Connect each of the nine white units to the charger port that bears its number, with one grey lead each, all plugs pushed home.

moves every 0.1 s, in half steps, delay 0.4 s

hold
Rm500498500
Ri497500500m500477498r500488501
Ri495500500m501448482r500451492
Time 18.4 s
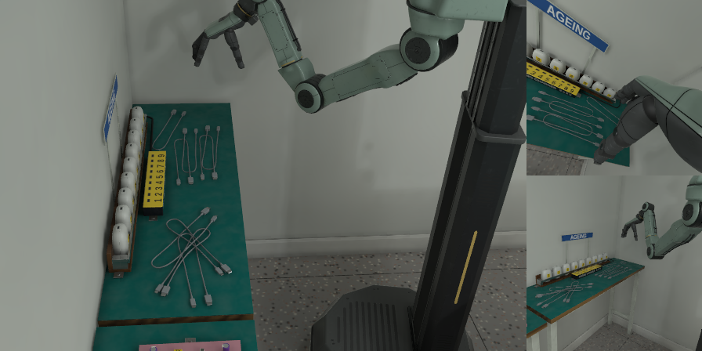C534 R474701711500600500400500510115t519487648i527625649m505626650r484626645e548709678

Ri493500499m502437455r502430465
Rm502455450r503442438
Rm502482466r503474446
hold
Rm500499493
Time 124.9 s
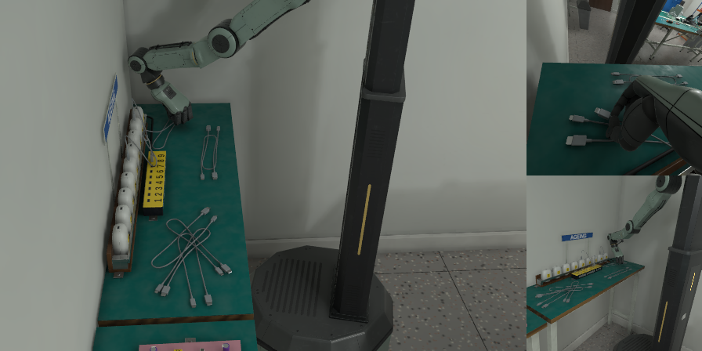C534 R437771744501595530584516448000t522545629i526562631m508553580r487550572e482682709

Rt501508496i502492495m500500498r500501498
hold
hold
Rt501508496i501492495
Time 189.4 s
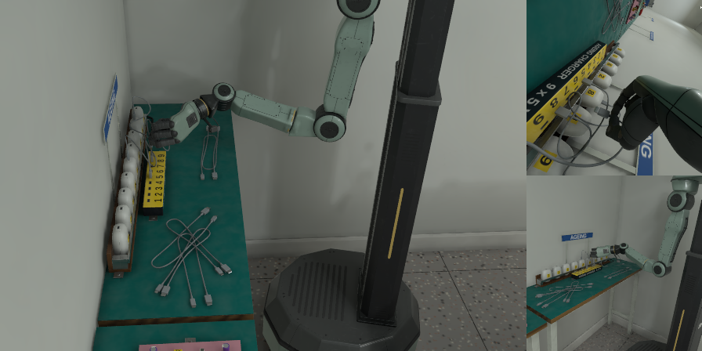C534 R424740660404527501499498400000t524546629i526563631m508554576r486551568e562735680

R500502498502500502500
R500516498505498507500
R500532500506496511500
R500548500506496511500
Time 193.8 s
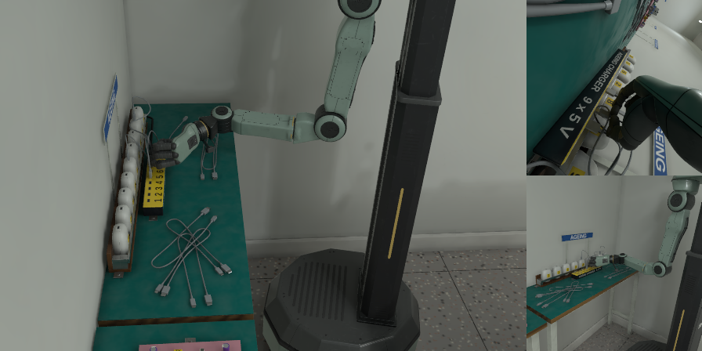C534 R422756659402517498502500400000t522546629i528563632m508554576r486551568e562735680

R498474502
R502472500t501508496i499492495
R502472498
R500474498t502508497i500493496
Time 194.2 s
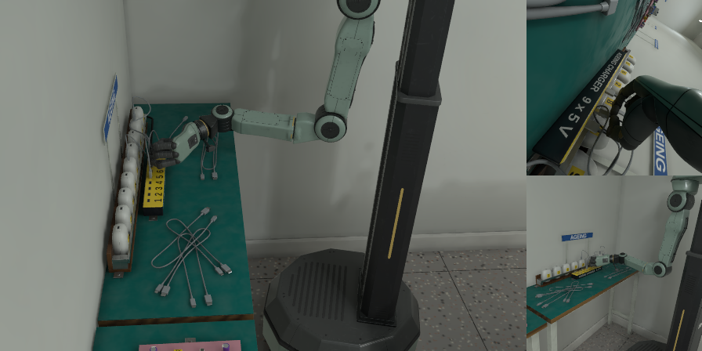C534 R422754659402518498502501400000t522546629i528563632m508554576r486551568e562735680

R498474500
R500474502
R500474500i499494496
R500476500
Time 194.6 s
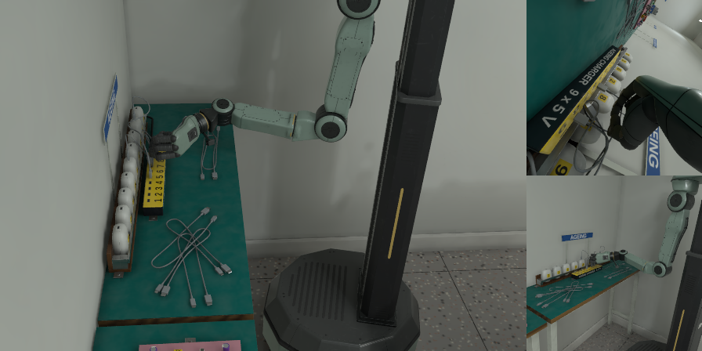C534 R423748659402518498502501400000t522548628i527561630m508554576r486551568e562735680

R500480500t501505498i499495497m500501499r500501499
R500486500t501501499i500499499m500501498r500501498
R500492500t501500499i501500499m500500501r501500501
Rm500499504r501498504
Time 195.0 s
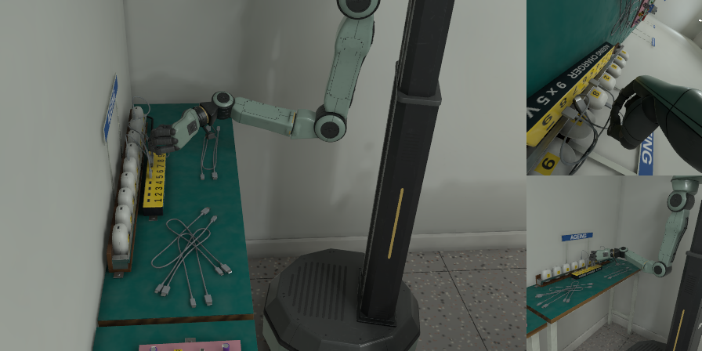C534 R423743659402518498502501400000t522549628i526562631m508554576r486551568e562735680

R500498500t501500499m500499505r500498505
Rm500499504
Rm500499503r500499502
hold
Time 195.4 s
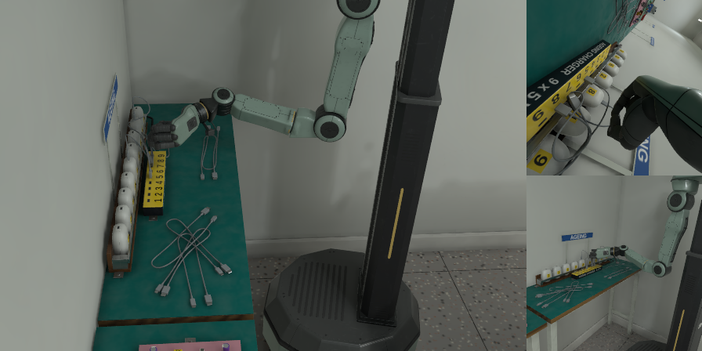C534 R423741659402518498502501400000t522548628i526563630m508554577r487551568e562735680

Rm500500501r500500501
Rr500500501
Rt501502500
hold
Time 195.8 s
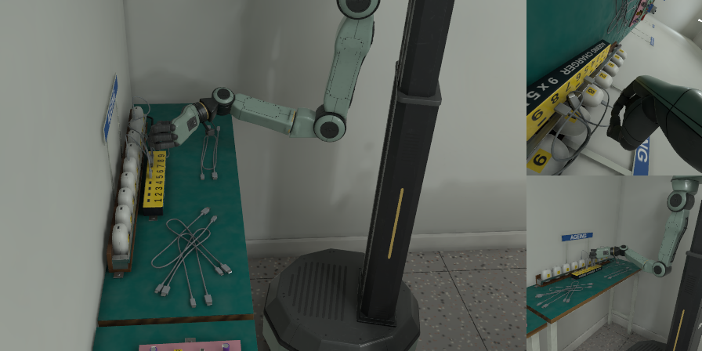C534 R423741659402518498502501400000t522547627i526563630m508552581r486550572e562735680

hold
R501492504499502496500t500501500
R504486512499504490500t500499500i499501500m500500502r500500501
R513492535499508478500t500495500i499506500m500500505r500499504
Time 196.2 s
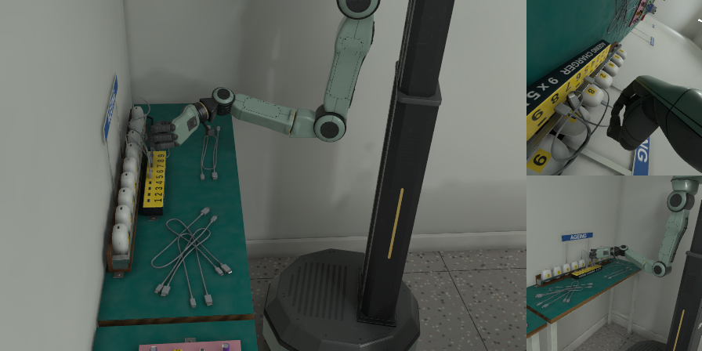C534 R423741659402518498502501400000t522548628i526563630m508553582r486550573e562735680

R521502562497512466500t500492501i499510501m500500507r500499506
R521516578495514462500t500493501i498510501r500499505
R517530580497514464500i499506500m500500503r500500503
R509542580497514464500
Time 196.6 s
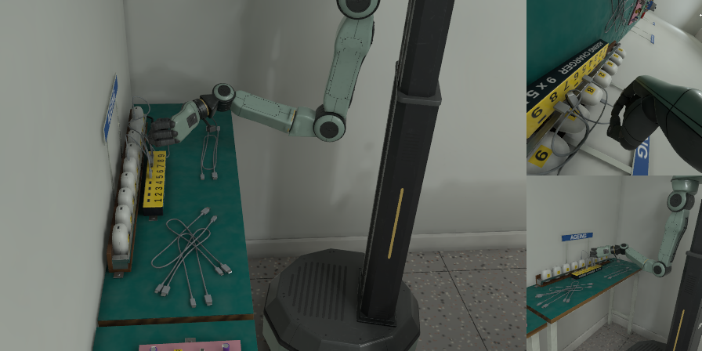C534 R424739663404527501499500400000t522546628i525565630m508552584r486549574e562735680

R500548573497514464500
R491538550498510474500t500496500i499503500
R487526524500506484500t500495500i499504500
R489514510501504492500
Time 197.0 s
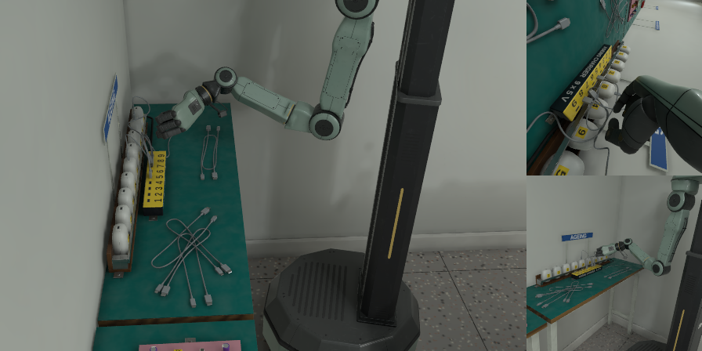C534 R429746681415552509489499401005t522539629i524575631m508552589r486548579e558734683

R494506503499502496500
hold
R498502502
hold
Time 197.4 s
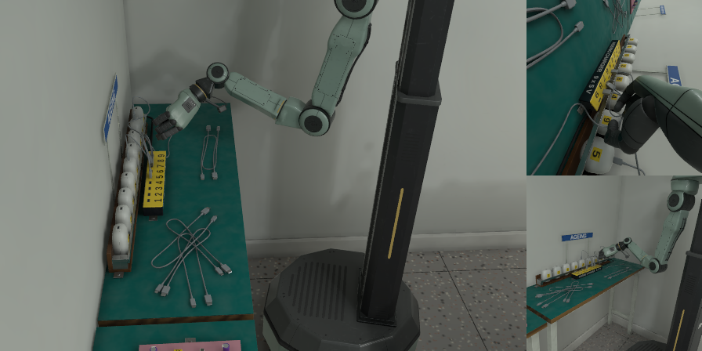C534 R427753688424563513483500401011t522535629i523578631m508552590r486549580e551733685

R500500500
hold
hold
R500500500505494503500t500503500i500497500
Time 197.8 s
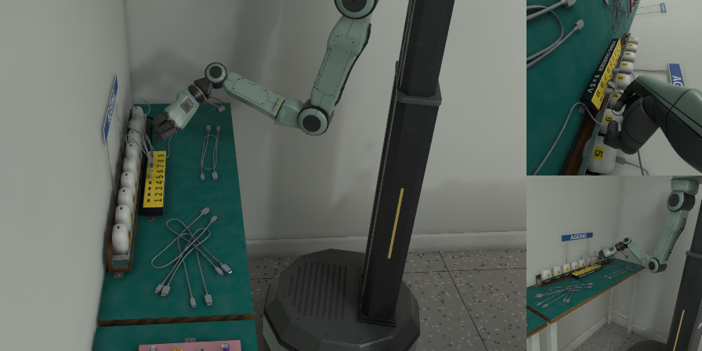C534 R426754688424564513483500401012t522534629i523579631m508552590r486549580e551733686

R498500502507486509500t500501500i500499500
R493500505510478515500t501504499i501497499m500500498r500500498
R489502508515470520500t500501500i500498500m500501500r501500500
R487502508517466522500t500499500i500499500m500500501r500500501
R487502508517468522500t500502499i500497499m500500499r500500499
R493502505512478516500t500501500i500499500m500500501r500500501
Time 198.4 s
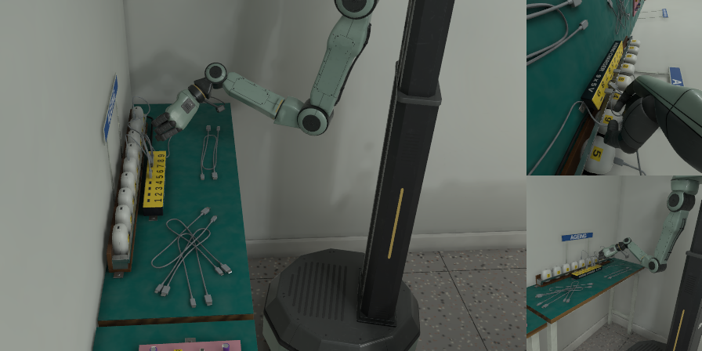C534 R426754689421560510490503401009t522536629i523577631m508552590r486549580e550733687

R496500503507486509500t500502500
R498500502505492503500t500500501m500500501r500500501
R500500500502496502500t500499500i500502500
Rt500498500i500503500
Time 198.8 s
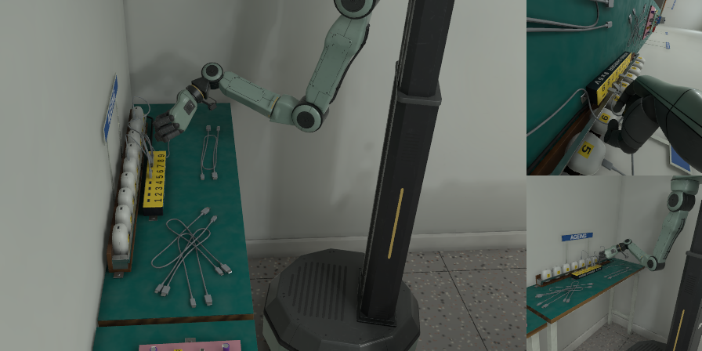C534 R423753690411545495514517402006t522538628i524574630m508552589r487549579e546731689

Rt500498500
R500500500500500500500
hold
Ri500499500
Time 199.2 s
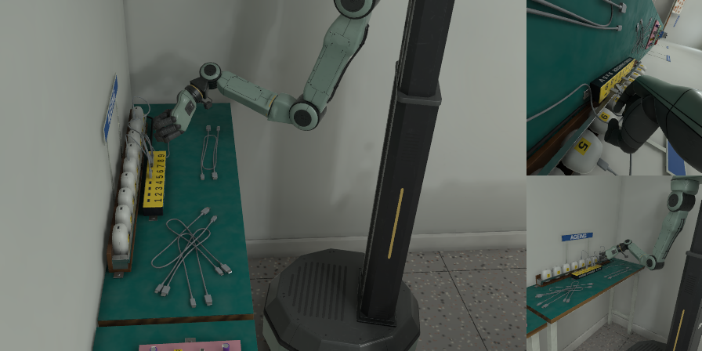C534 R422753690410543492517519403008t522537628i524576630m508552590r487549580e545731690

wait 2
R490504499
R480508499
R476510499
R476510499
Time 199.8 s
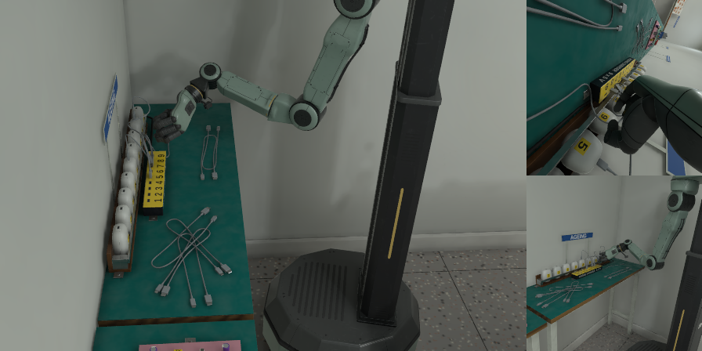C534 R422753690410543492517519403009t522536629i524577631m508552590r487549580e545731690

R477512497
R479510497
R488504500
hold
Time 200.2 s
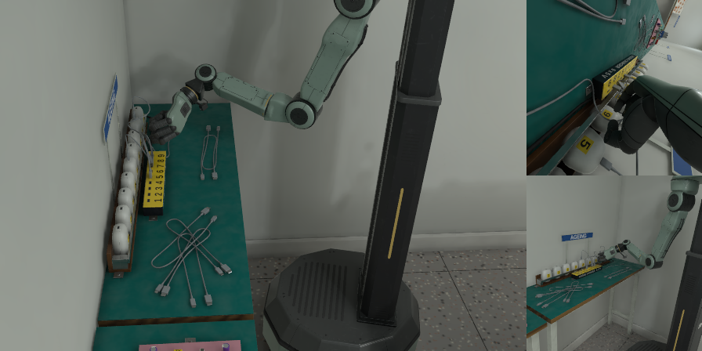C534 R417756689410543492517519403009t522536629i524577631m508552590r487549580e541730691

hold
R500500500t500503500i500497500
Rt500504500i500495500
Rt500504500i500495500
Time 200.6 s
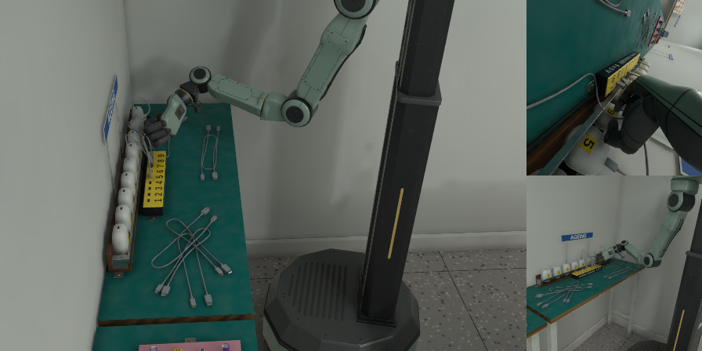C534 R414757689410543492517519403009t522536629i524577631m508552590r487549580e538729692

Ri501495500
Ri501495500
Rt500502500i501495500
Rt500503500i500495500
Rt500504500i500495500
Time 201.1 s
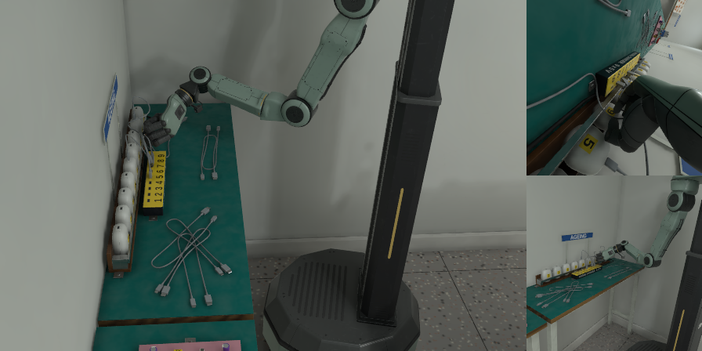C534 R414757689410543492517519403002t522540629i524571631m508552590r487549580e538729691

Rt500504500i500495500
Rt500504500i501495499
R502496500t500504500i501495499
R504492499t500505500
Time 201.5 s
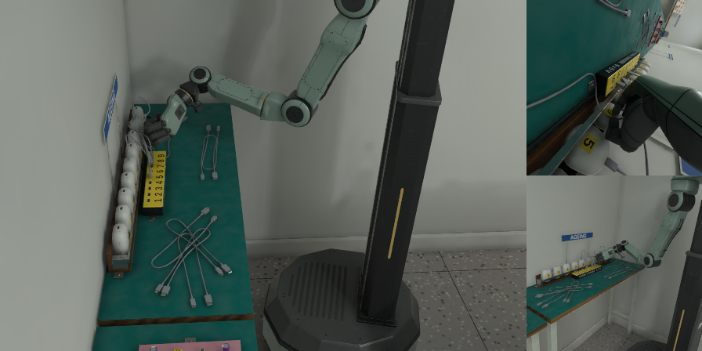C534 R414757689410543492517519403000t522543629i525566631m508552590r487549580e538729691

R508486499
R510480499t500506499
R510480499t500506499
R510482499500498502500t500507499
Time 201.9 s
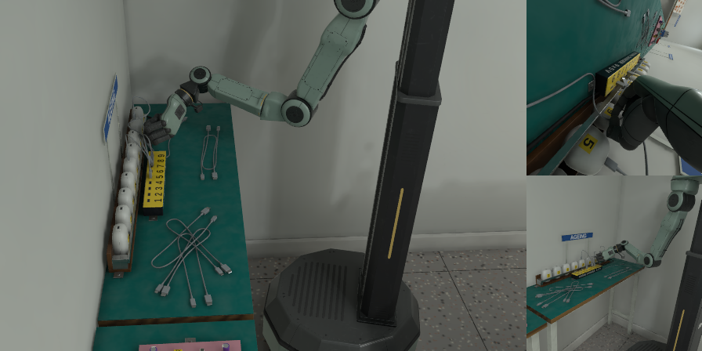C534 R415756689410543492517519403000t522546630i526561631m508552590r487549580e539729691

R506488499t501503498
R502496500498500500500t502507495i502492494m500500498r500500498
R500500500t501502498i500500498m500500496r500500496
Rt501503498i500499498
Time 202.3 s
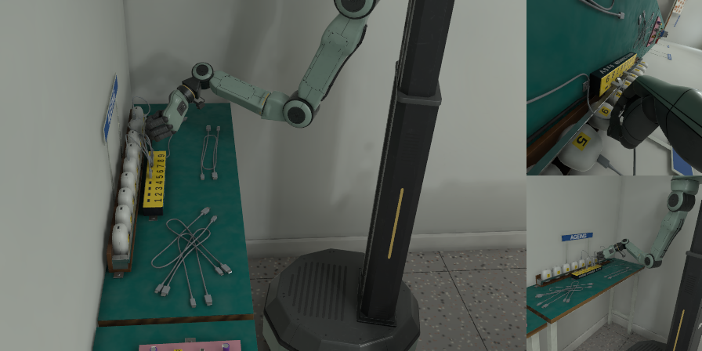C534 R417752689410543492518519403000t521548631i525562632m508552590r487549580e540729691

Rm500500497
Rr500500498
Rm500500498r500501498
R504490499t500502498m500500498
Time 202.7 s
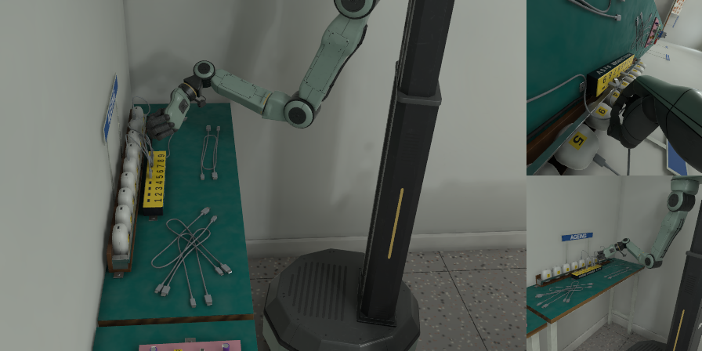C534 R417751689410542492518519403000t522549630i526563631m508553587r487549577e541730691

R510476499r500501499
R516458502m500500499r500500499
R521440507i500498499
R520430511i500499499
R514428516
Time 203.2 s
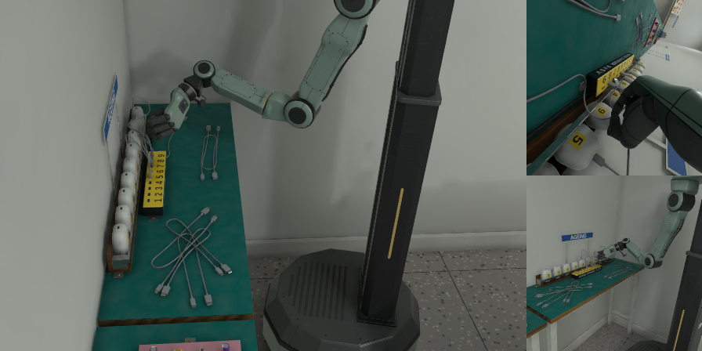C534 R418749689410542492518519403000t522549629i526563631m508553583r487550574e541730691

R515432524
R521438533t501502499
R526448545
R530458554
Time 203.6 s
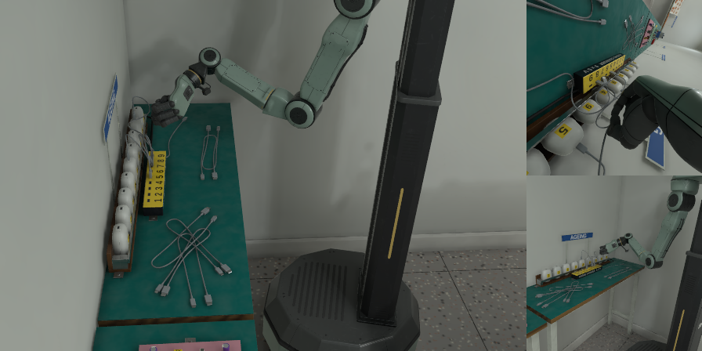C534 R422736690410542492518519403000t522549629i525564631m508553583r487549573e541729692

R532464558
R536470558
R541480551
R546490540t500501499
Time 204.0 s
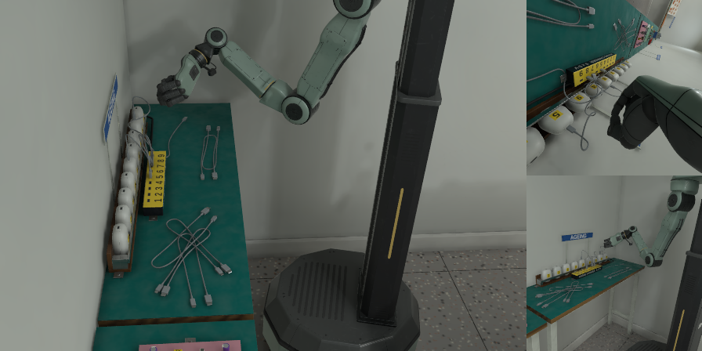C534 R428723699410542492518519403000t522549629i525564631m508553583r487549573e539728697

R538498527
R527502519
R515502510
hold
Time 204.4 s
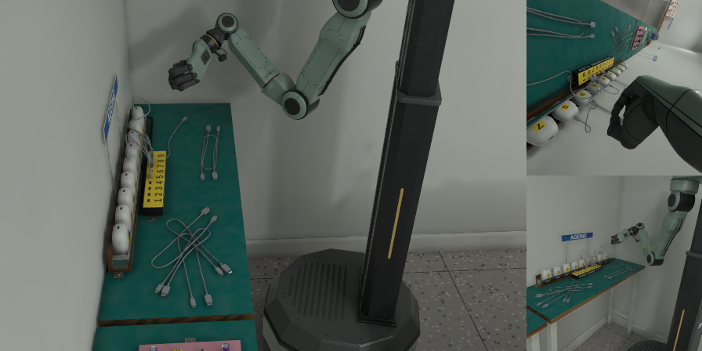C534 R438717712410542491518519403000t522549629i525564631m508553583r487549573e541728702

hold
R498496498495506495500
R498494498486516490500t500500499i500501499r500500501
R497500494477526483500t500495500i499506500m500500503r500499503
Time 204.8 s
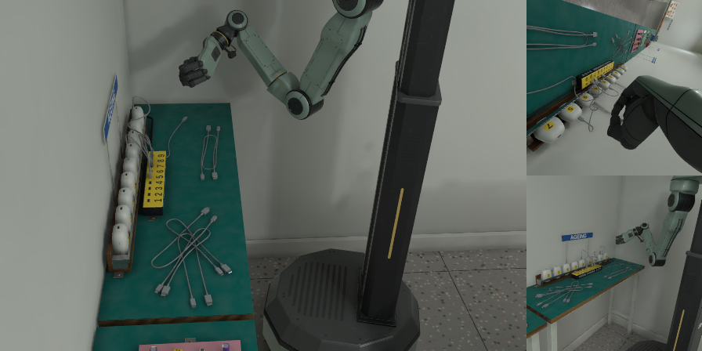C534 R442717714410542491518519403000t522548628i526564631m508553583r487549573e543728702

R494508489471532478500t500490500i499510500m500500506r500499506
R492516487469536478500i499509501m500500506
R494524487468538476500
R494530487468538476500
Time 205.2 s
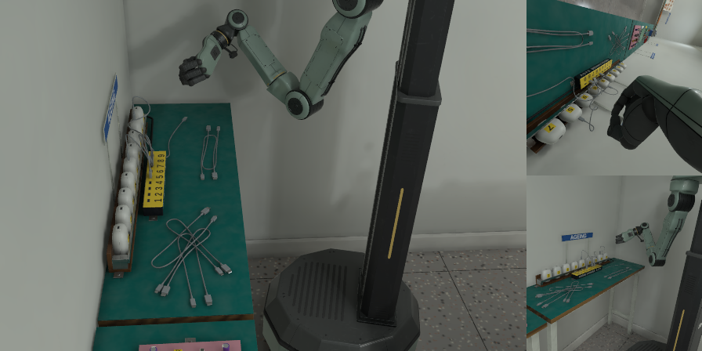C534 R442717714412547496510511401000t521548628i525565630m508553583r487549574e544729701

R492534485466538476500t500498501i499502500
R492536485466536476500
R492540485468536476500t501498500
R492542487469538478500t501499500
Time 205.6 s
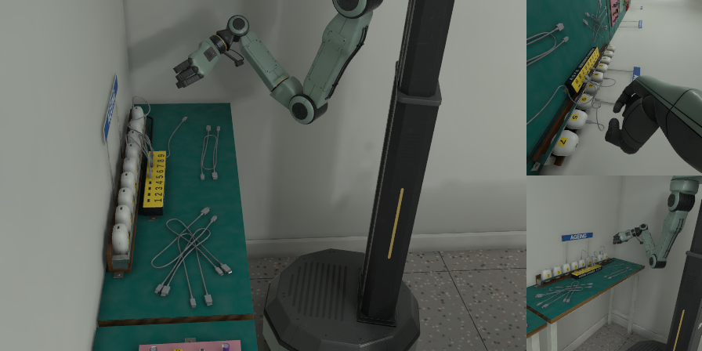C534 R440723711424565507478485404006t521538628i524575631m508552589r487548579e547731696

R492544485469538478500
R492546487468536476500
R492546485466536476500
R492548485466538476500
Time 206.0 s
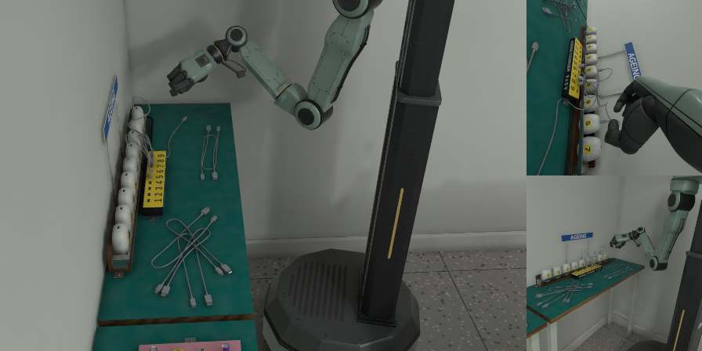C534 R439733708440580508448469421008t522536629i523576631m508552589r487548579e551732691

R492550487468538476500
R492550487468536476500t500501500
R492550487469538478500
R492552487469538478500
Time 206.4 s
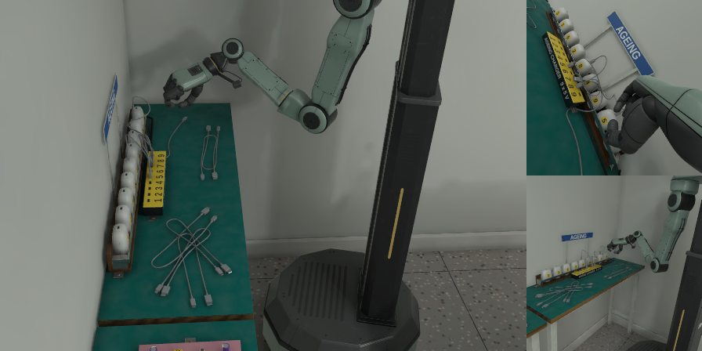C534 R438744705458591501422464449009t522536629i523576631m508552589r487548579e554733688

R494554487468538476500
R494552485468536476500
R492550487469536478500
R495536491477526483500
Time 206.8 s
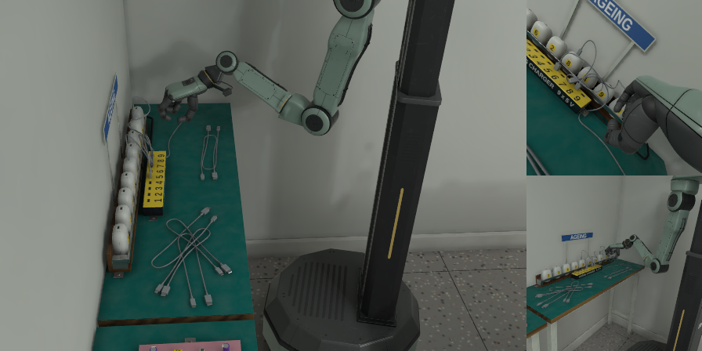C534 R437756701474596487406472482008t522537629i523576631m508552589r487548579e555733686

R497522494486516490500
R500510498493510495500
R500504498498504498500
R500502498
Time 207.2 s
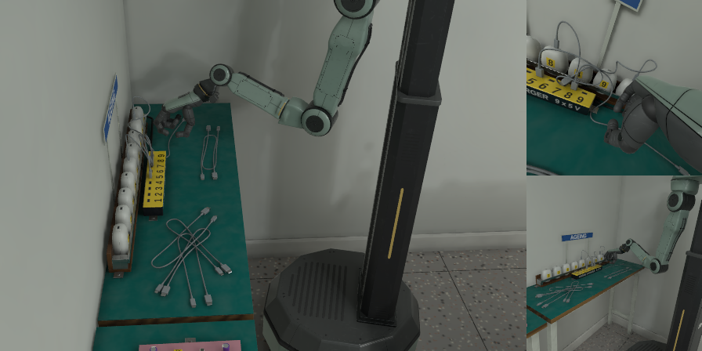C534 R436766698484595472401487510008t522537629i523576631m508552589r487548579e553733686

R500502500500500500500
hold
hold
hold
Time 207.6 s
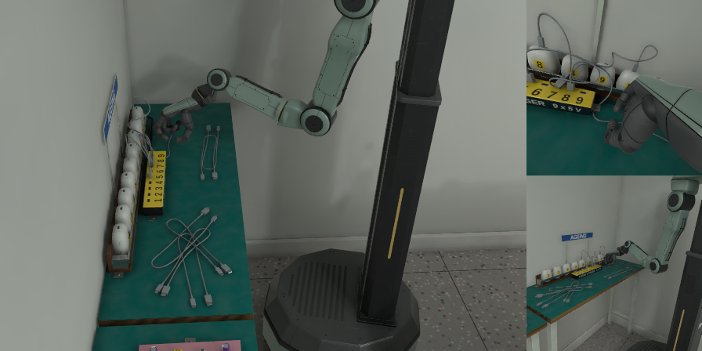C534 R435768697486594468402491516008t522537629i523576631m508552589r487548579e553733686

R497502496497510494500
R497508494497522490500
R497514494496526488500
R497522494496526488500
R495528495499518494500
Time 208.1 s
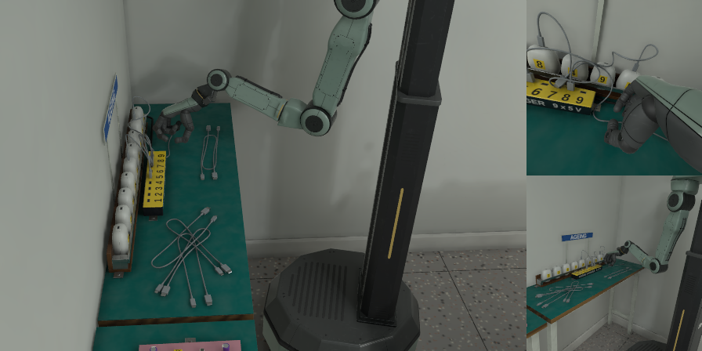C534 R435768697487594468402493520008t522537629i523576631m508552589r487548579e553733686

R495532495
R497526494
R499516494
hold
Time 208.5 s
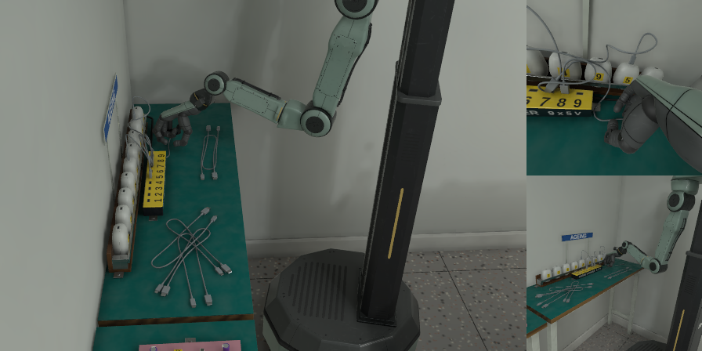C534 R435772696488594468407500536008t522537629i523576631m508552589r487548579e553733684

R500504500
R500504500i500498500
Rt500503500i501495500
hold
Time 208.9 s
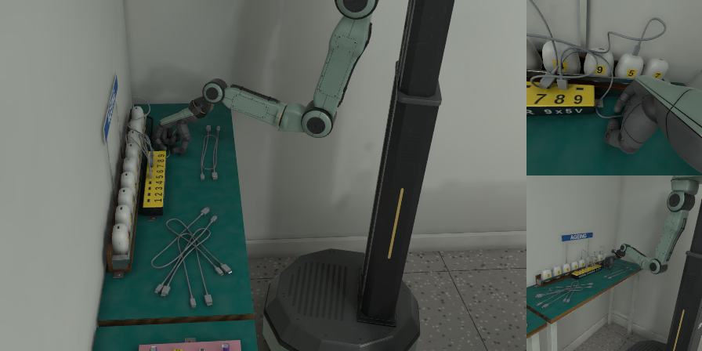C534 R434776695487594468407500537007t522538628i523576631m508552589r487548579e554733684

Ri501495500
Ri500495500
Rt499502500i500495500
Rt499503500i500495500
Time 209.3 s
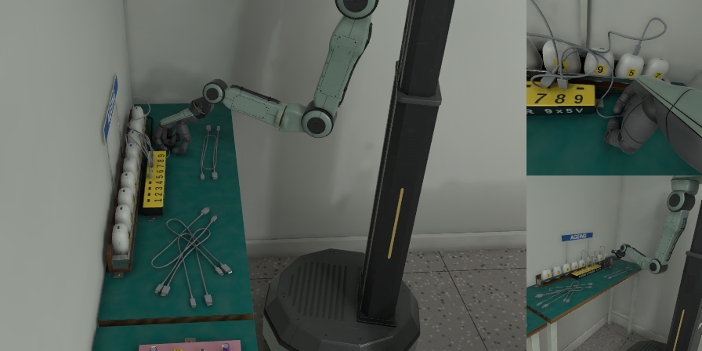C534 R434776695487594468407500537003t523539628i524572631m508552589r487548579e554733684

Rt500503500i501495500
Rt500504501i501495500
Rt500504501i501495500
Rt499504501i500496499
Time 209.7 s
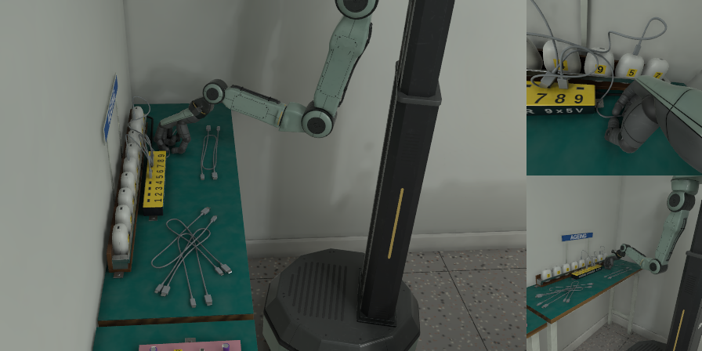C534 R434776695487594468407500537000t522541628i525566631m508552589r487548579e554733684

Rt499504501
Rt499504500
R498504500500500498500t499500500i500498499
Rt500505497i501493496m500500498r500500499
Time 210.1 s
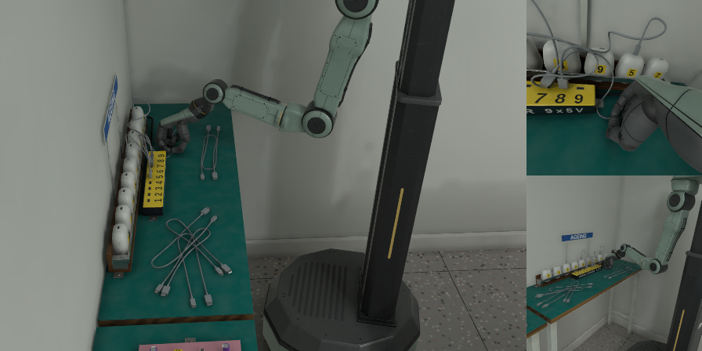C534 R434776695487594468407500537000t523545629i525561631m508552589r487548579e554733684

Rt501511494i503488492m500500496r500500496
Rt501515492i503486490
R500498500m500500496r500500496
R500490500i503486490m500500496r500500497
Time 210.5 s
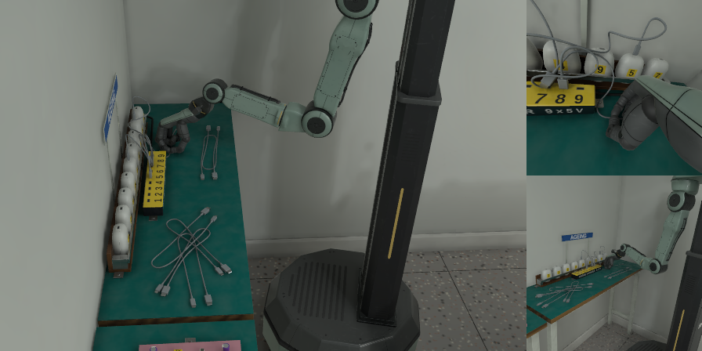C534 R434776695488594468407501537000t523546629i525561631m508552589r487548579e553733684

R500480500t501513493i503487491m500500496r500500497
R500472500t500509496i502491494m500500496r500501497
R500470500t500507497i502492495m500500496r500501497
R500472500m500500496r500501497
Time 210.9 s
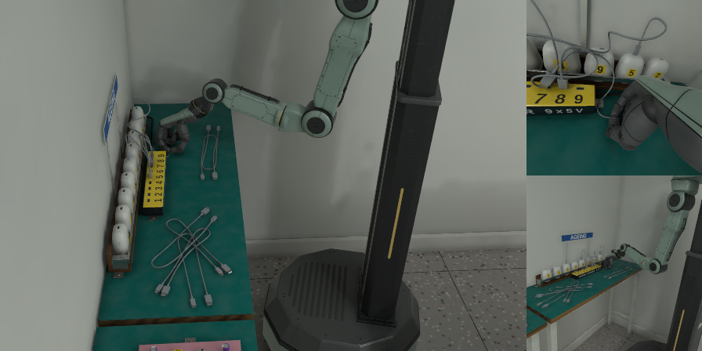C534 R434775695488594468407501537000t523546629i526561631m508553583r487549574e553733684

R498484500m500500497r500501497
Rm500501498
R500500498m500501498r500501498
Rr499502499
